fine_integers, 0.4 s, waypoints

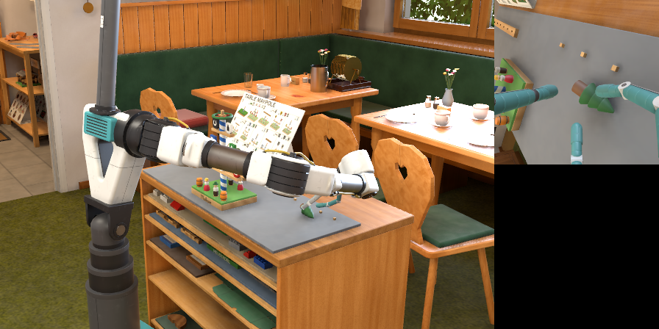R 574 -338 831, 18 73 -65, -28 -60 -75, 54, tips 0 -33 200, 28 17 200, -29 17 200. Base. Camera -987 -1546 1628, 68 66 -32, 69 -72 0
57398,-33769,83103,-22451,4224,-550,5358,0,-3311,19968,2842,1692,19955,-2890,1673,19962,0,0,0

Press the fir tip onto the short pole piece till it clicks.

57445,-33722,82750,-22225,2640,-1276,5365,0,-3323,19969,2855,1709,19955,-2848,1716,19962,2,-18,-1
